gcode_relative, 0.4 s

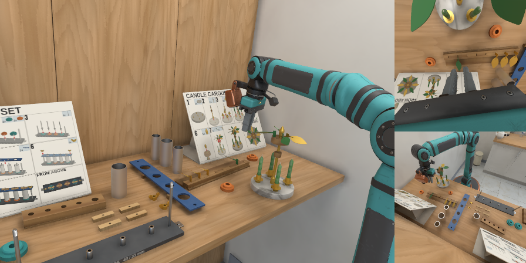R 584 -267 184, 12 1 -99, -4 100 1, 16. Camera 56 700 517, 59 -74 -32, -77 -64 8

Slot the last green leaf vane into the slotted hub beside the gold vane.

G91 G1 X21.4 Y-8.4 Z-82.4 A-0.2 B0.5 C-6.2 S15.8
